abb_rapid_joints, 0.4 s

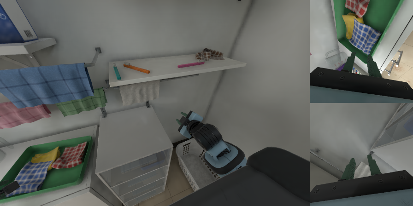R joints 18 27 -8 139 -2 -76 -21, 477 -299 1004, 89 -12 -43, -26 66 -71, 35. L joints 67 85 -73 126 30 -62 150, 442 459 926, 59 27 -76, -80 10 -59, 34. Torso joints 473. Base. Head -20 37. Camera 150 -30 1406, 75 -27 -60, -34 -94 0
T_ROB_R: MoveAbsJ [18.5,26.6,-7.9,139.2,-1.8,-76.0,-20.9], vmax, fine, tool0;
T_ROB_R: g_MoveTo 35.1;
T_ROB_L: MoveAbsJ [67.1,85.4,-73.4,126.4,30.0,-62.5,149.6], vmax, fine, tool0;
T_ROB_L: g_MoveTo 33.5;
Set_torso [472.6];
Set_base [0.0,0.0,0.0];
Set_head [-20.0,37.2];

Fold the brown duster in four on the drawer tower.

T_ROB_R: MoveAbsJ [22.7,26.2,1.0,140.2,5.5,-84.7,-16.9], vmax, fine, tool0;
Set_base [-0.1,0.1,0.0];
